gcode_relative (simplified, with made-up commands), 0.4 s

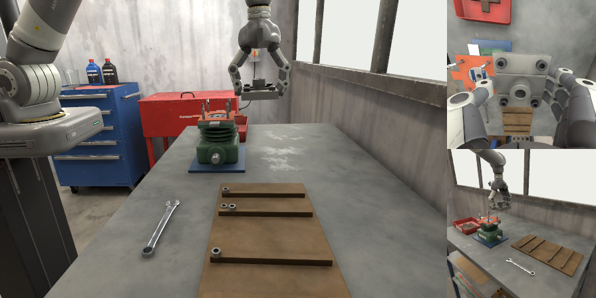R 686 60 214, 1 0 -100, 100 -6 1, 94, tips 0 -61 176, 30 56 178, 0 56 178, -30 56 178. Camera 608 -696 308, -4 94 -35, 100 3 -5

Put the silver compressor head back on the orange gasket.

G91 G1 X-80.9 Y-9.3 Z9.6 A0.0 B0.0 C0.0 S79.0
